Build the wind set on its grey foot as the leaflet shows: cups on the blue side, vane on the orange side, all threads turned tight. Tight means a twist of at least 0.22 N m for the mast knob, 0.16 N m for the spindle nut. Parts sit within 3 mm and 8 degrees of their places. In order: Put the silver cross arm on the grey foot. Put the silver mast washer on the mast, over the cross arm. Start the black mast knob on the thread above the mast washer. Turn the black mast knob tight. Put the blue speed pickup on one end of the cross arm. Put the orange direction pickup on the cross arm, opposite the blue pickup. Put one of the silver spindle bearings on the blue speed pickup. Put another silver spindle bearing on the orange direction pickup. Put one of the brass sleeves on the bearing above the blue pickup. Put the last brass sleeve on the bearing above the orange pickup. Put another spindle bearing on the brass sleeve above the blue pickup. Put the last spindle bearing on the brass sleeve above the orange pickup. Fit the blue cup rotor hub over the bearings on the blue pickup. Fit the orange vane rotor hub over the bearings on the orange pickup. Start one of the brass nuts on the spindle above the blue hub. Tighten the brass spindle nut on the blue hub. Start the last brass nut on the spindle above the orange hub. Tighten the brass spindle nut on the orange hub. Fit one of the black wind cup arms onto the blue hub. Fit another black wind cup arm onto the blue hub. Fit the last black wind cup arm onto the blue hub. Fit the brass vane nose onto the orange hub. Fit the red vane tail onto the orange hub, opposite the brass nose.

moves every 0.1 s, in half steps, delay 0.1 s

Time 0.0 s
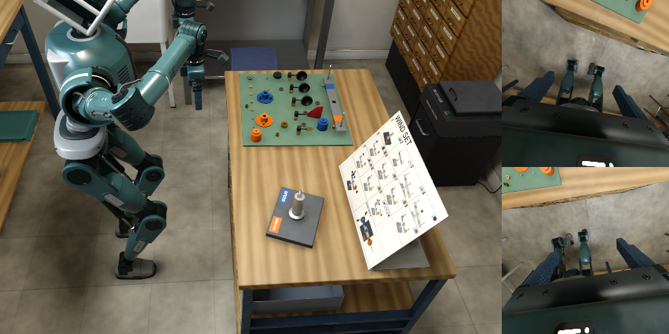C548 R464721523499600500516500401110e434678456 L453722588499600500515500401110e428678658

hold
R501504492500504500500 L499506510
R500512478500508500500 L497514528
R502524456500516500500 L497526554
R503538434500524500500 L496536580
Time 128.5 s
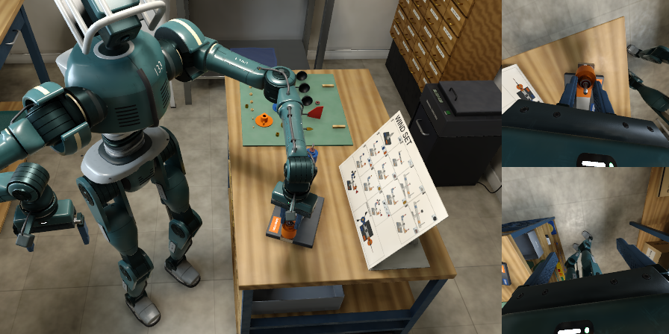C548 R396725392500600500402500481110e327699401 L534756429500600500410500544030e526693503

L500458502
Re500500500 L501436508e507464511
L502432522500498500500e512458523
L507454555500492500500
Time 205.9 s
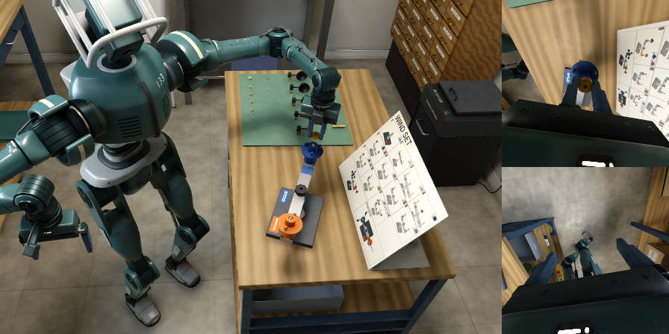C548 R396734392500600500402500481110e328708400 L557743501500600500594500467025e530701570

L497512490
L497512494
L498510498498500500500
L500512500
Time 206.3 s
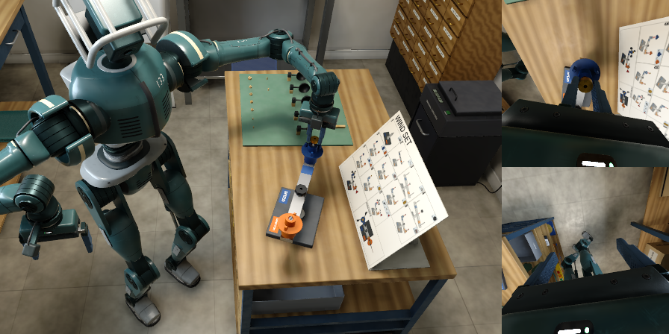C548 R396734392500600500402500481110e328708400 L556745500500600500594500467025e530702569

L500512500
L500512500
L500510500
hold
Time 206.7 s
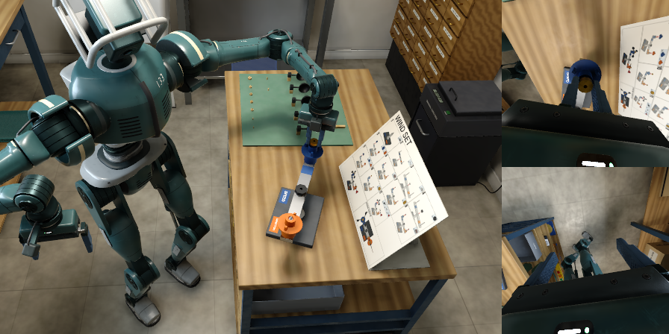C548 R396734392500600500402500481110e328708400 L556747500500600500594500466024e530703570

L502506500
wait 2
L502506500502544498500
L502506500502588498500
L502506500502610498500
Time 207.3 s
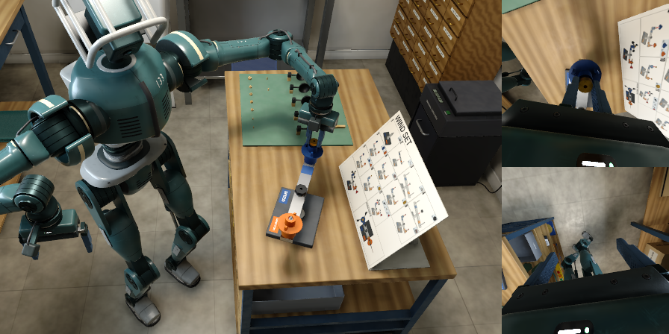C548 R396734392500600500402500481110e328708400 L556747500500600500580500440024e530703570

L502506500500612498500e500494502
L502506500500614498500
L502506502502614498500
L502506502502614498500
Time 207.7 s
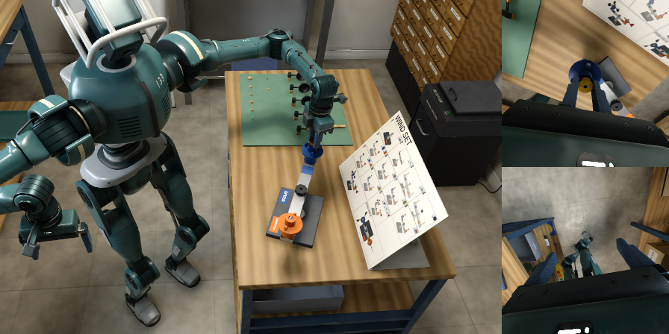C548 R396734392500600500402500481110e328708400 L556747500500600500512500401024e530702570

L500506502502612498500
L500506502502612498500
L500506502502614498500
L502506502502614498500e500496502
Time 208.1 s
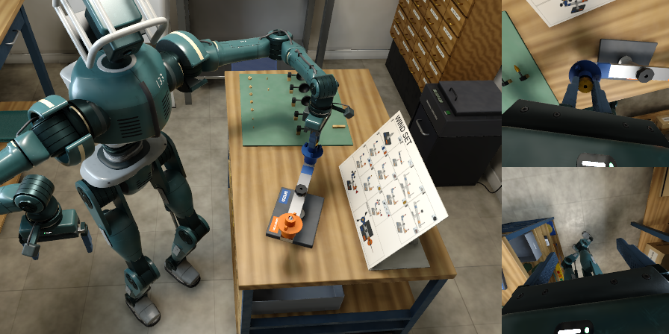C548 R396734392500600500402500481110e328708400 L556747500500600499437500422024e530703570

L502506502502614498500
L502506502502614498500
L502506502502614498500
L502506502502612496500
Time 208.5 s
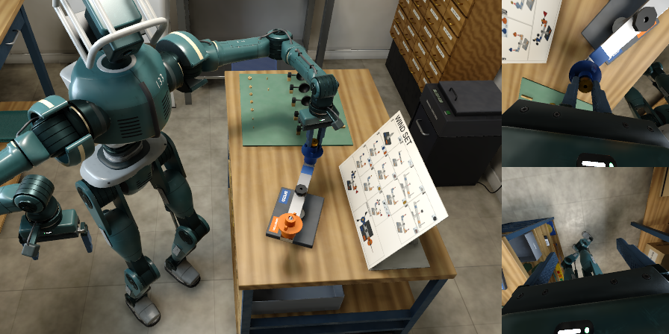C548 R396734392500600500402500481110e328709400 L556748500499600499400499492024e530703570

L502504502502612496500
L502504502502614496500e500494502
L502504502502614496500
L502504502502614496500
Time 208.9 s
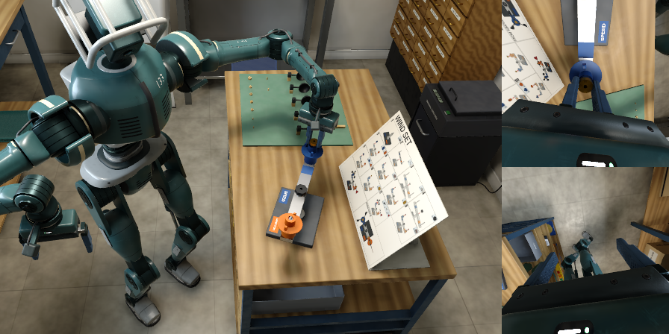C548 R396734391500600500402500481110e328708400 L556748500499600499425500567024e530702570

L502504502502614496500
L502504502502614496500
L502504502500612496500
L502504502500612498500e500494502
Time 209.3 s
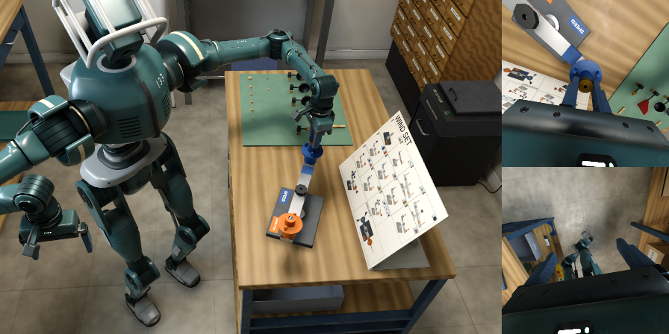C548 R396734392500600500402500481110e328708400 L556748500500600500497500600024e530703570

L502504502502614498500
L502504502502614496500
L502504502500606496500
L502504502500568498500
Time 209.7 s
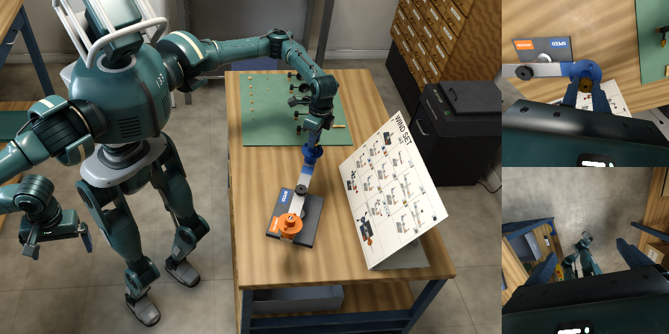C548 R396734392500600500402500481110e328708400 L556748500500600499569500573024e530702570

hold
L502504502502506500500
hold
hold
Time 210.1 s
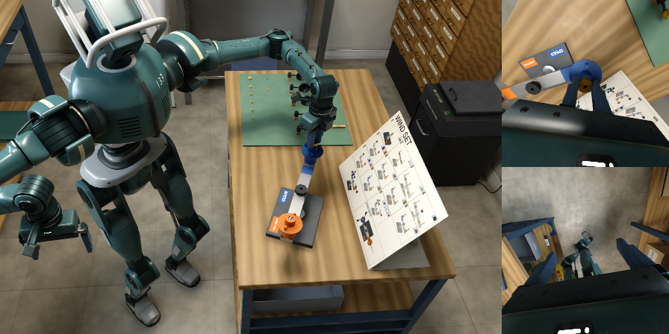C548 R396734392500600500402500481110e328708400 L556748500500600499577500564024e530702570

hold
L502504502500500500511
hold
hold
hold
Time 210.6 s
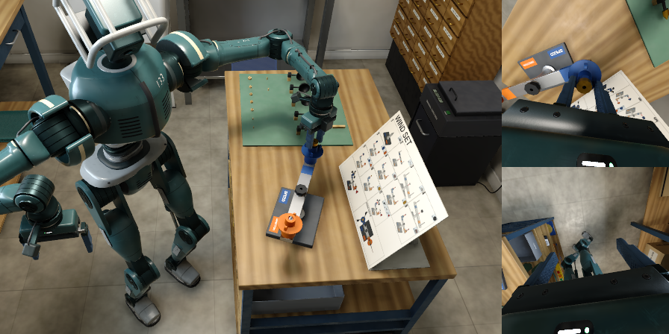C548 R396734392500600500402500481110e328708400 L557748500500600499577501564035e530702570

hold
L500500498502496500500
L500500498500492500500
L500500498500490500500
L500500500500484500500
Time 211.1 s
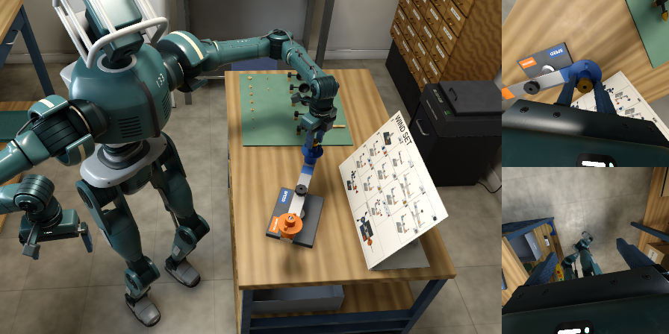C548 R396734392500600500402500481110e328708400 L557748500500600500575500566035e530702570

L500500500500452500500
L500500500500416500500
L500500500498396502500e500496502
L500500500498392502500
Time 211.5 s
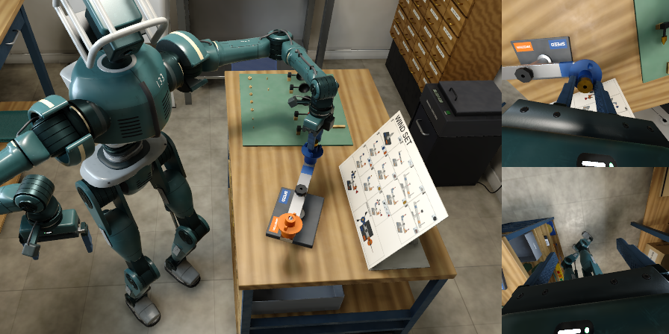C548 R396734392500600500402500481110e328709400 L557748500500600500541500591035e530702570

L500500500498392502500
L500500500500392502500
L500500500500392502500
L500500500500394500500
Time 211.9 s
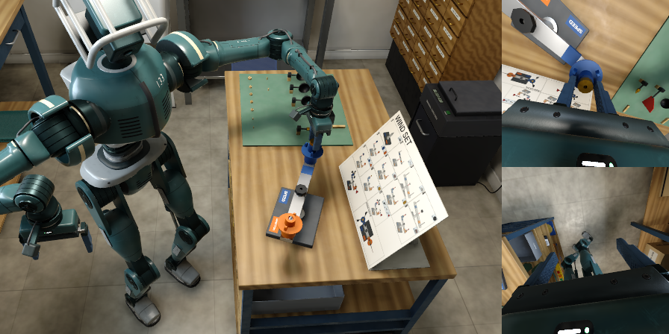C548 R396734392500600500402500481110e328709400 L557748500500600500465500594035e530703570

L500500500500394500500e500494502
L500500500498392502500
L500500500498392502500
L500500500500392502500
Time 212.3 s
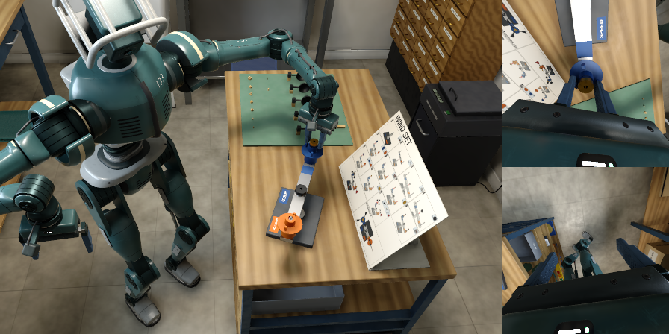C548 R396734392500600500402500481110e328708400 L557748500500600500409500542035e530702570

L500500500500394502500
L500500500498394502500
L500500500498392500500e500496502
L500500500500392500500
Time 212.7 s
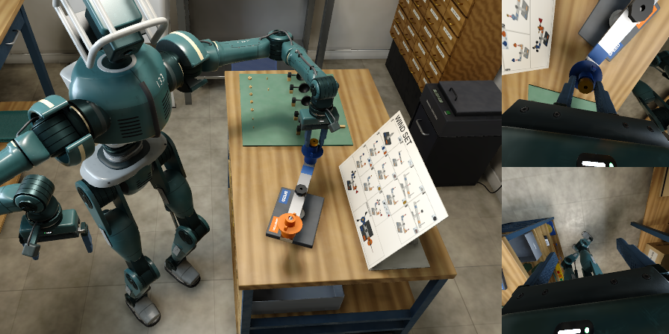C548 R396734392500600500402500481110e328709400 L557748500500600500406500467035e530703570

L500500500500392502500
L500500500498392502500
L500500500498392502500
L500500500498394502500
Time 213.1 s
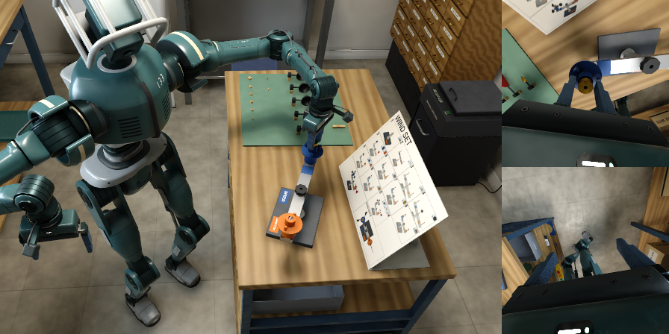C548 R396734392500600500402500481110e328709400 L557748500500600500456500410035e530703570

L500500500498394502500e500492502
L500500500500392500500
L500500500500392500500
L500502500498394502500
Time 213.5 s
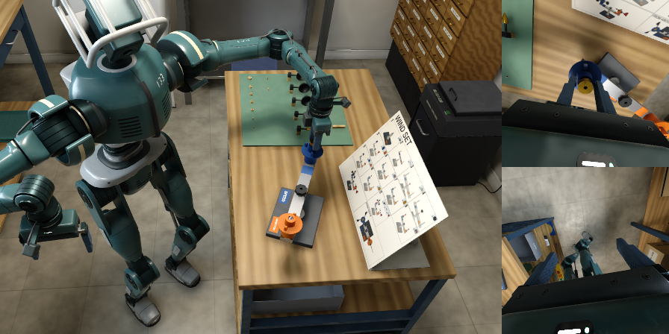C548 R396734392500600500402500481110e328708400 L557748500500600500531500405035e530702570

L500500500498392502500
L500500500498392502500
L500500500498392500500
L500500500500400500500
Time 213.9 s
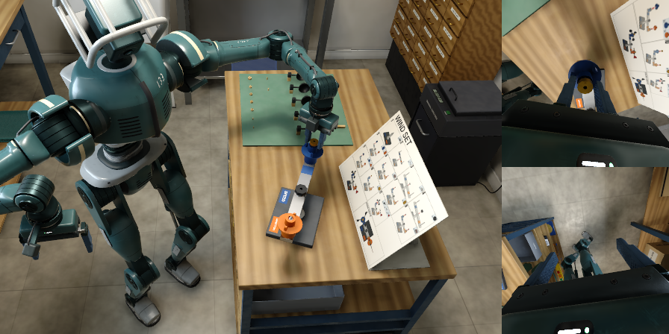C548 R396734392500600500402500481110e328708400 L557748500500600500589500454035e530703570

L500500500500436502500
Le500494502
L500500500500496500500
hold
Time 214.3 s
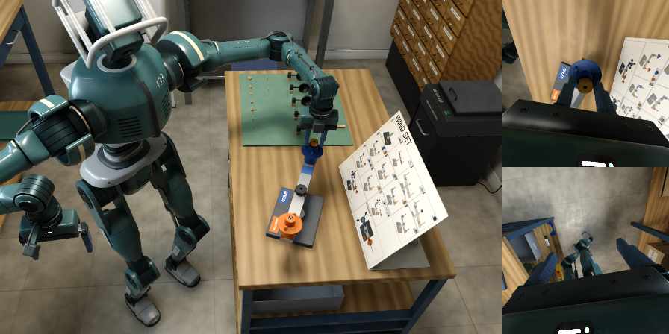C548 R396734392500600500402500481110e328708400 L557748500500600500600500491035e530703570

hold
L500500500500500500465
hold
hold
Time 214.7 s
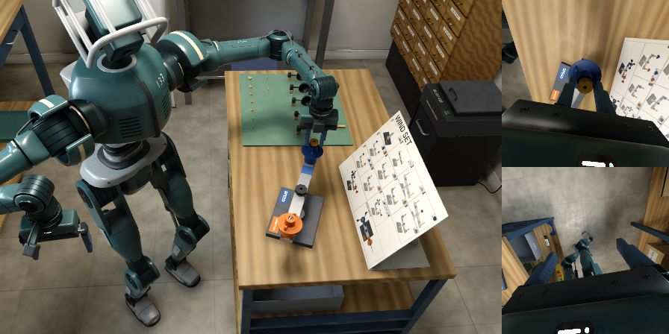C548 R396734392500600500402500481110e328708400 L557748500500600500600500491025e530703570

hold
L502500500500508500500
L502500500500544500500
L500500500500584498500
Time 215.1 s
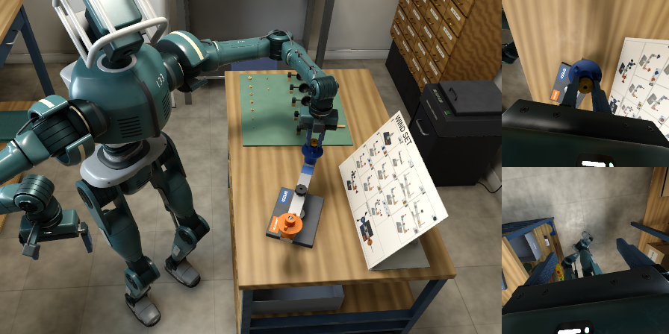C548 R396734392500600500402500481110e328708400 L556748500500600500599500485024e530703570

L500500500500604498500
L500500500500608498500
L502500500500608498500
L502500500500610496500e500494502
